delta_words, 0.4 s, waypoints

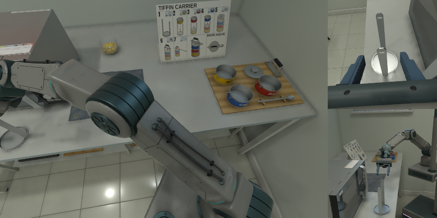R -575 423 265, -81 57 -13, -15 0 99, 62. Base. Camera 649, 0 85 53, 100 0 0

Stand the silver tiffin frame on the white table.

R left 30 down 17 near 4 close 14 B500500500
